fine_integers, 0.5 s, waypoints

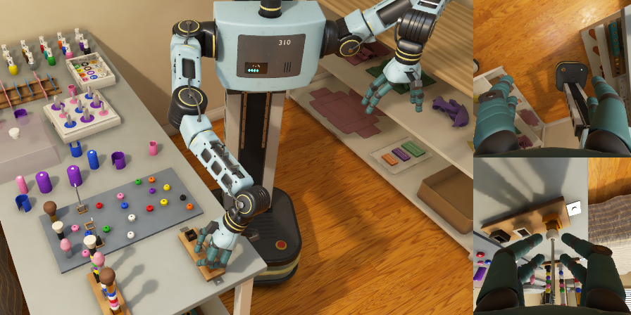R 613 -218 65, 5 -50 -86, 99 10 0, 27, tips 18 -22 131, 19 22 131, -19 20 130, -19 -20 130. L 386 278 361, 0 0 -100, 0 -100 0, 112, tips 19 66 131, 19 -66 131, -19 -66 131, -19 66 131. Base. Camera 1333 -246 1076, -73 10 -68, 10 99 4
61326,-21808,6519,18171,20105,-4912,2686,1825,-2151,13114,1857,2155,13105,-1857,2010,13042,-1857,-2008,13041,38552,27770,36093,31402,19,-24,11170,1856,6610,13104,1857,-6613,13101,-1857,-6612,13102,-1857,6612,13102,0,0,0

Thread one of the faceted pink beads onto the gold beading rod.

60029,-15304,11418,18257,20034,-4943,2696,1824,-2179,13120,1857,2135,13109,-1857,2057,13031,-1857,-2055,13030,38550,27786,36092,31410,20,-6,11170,1856,6610,13104,1857,-6613,13101,-1857,-6612,13102,-1857,6612,13102,0,-9,4
